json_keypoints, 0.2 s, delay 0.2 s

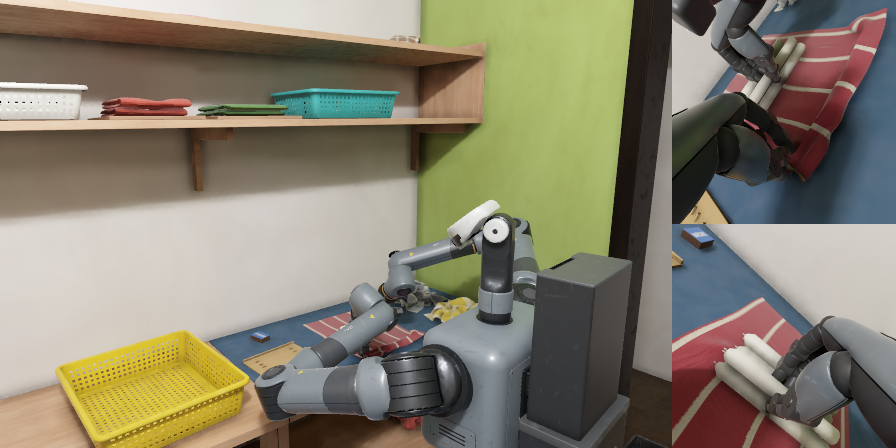R 608 -214 35, 18 0 -98, 98 3 18, 13, tips 17 29 125, 25 59 125, 6 58 125, -13 56 121. L 498 -101 25, 0 1 -100, -81 59 1, 0, tips 19 -58 117, 25 -65 123, 6 -42 122, -13 -53 121. Base. Camera -389 834 663, 72 -67 -20, -69 -73 -2
{"right": {"points": [586.8, -213.7, 153.3, 591.9, -214.1, 32.3, 624.5, -213.2, 38.2], "thumb": [16.9, 28.7, 124.8], "index": [24.6, 58.9, 124.6], "middle": [5.6, 57.8, 125.0], "ring": [-13.3, 55.7, 121.3]}, "left": {"points": [498.0, -102.0, 144.5, 489.9, -95.1, 24.6, 506.0, -106.9, 24.5], "thumb": [18.9, -58.2, 116.8], "index": [25.1, -64.5, 123.3], "middle": [5.6, -42.1, 121.6], "ring": [-13.1, -53.3, 120.8]}, "base": [0.0, 0.0, 0.000]}

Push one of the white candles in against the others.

{"right": {"points": [573.8, -213.7, 151.9, 597.5, -213.3, 33.9, 616.7, -212.8, 39.4], "thumb": [17.3, 41.8, 120.9], "index": [24.5, 52.9, 122.6], "middle": [5.6, 54.2, 123.5], "ring": [-13.4, 53.5, 120.9]}, "left": {"points": [498.0, -102.1, 144.5, 489.9, -95.2, 24.6, 506.0, -107.0, 24.5], "thumb": [21.0, -70.2, 109.6], "index": [24.2, -53.6, 119.8], "middle": [5.6, -38.1, 118.8], "ring": [-13.0, -53.4, 120.8]}}
